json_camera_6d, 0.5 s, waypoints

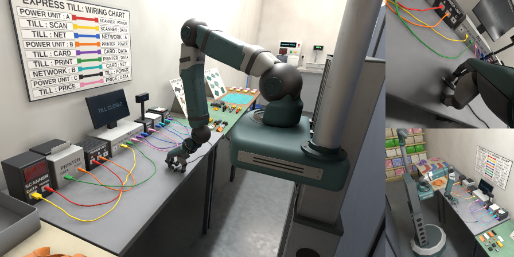R -72 186 1035, -1 91 41, -82 -24 52, 10, tips 18 29 106, 18 65 107, 7 43 74. Base. Camera 1343, 5 -93 -36
{"arm": {"position": [-0.072, 0.186, 1.035], "rotation": [-0.576, 0.328, -0.748, -0.817, -0.245, 0.522], "gripper": 0.010, "thumb": [0.018, 0.029, 0.106], "index": [0.018, 0.065, 0.107], "middle": [0.007, 0.043, 0.074]}, "base": [0.000, 0.000, 0.000]}

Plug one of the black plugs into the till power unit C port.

{"arm": {"position": [-0.072, 0.187, 1.035], "rotation": [-0.576, 0.330, -0.748, -0.818, -0.242, 0.523], "gripper": 0.001, "thumb": [0.018, 0.033, 0.107], "index": [0.019, 0.056, 0.108], "middle": [0.007, 0.043, 0.074]}, "base": [0.000, 0.000, 0.000]}
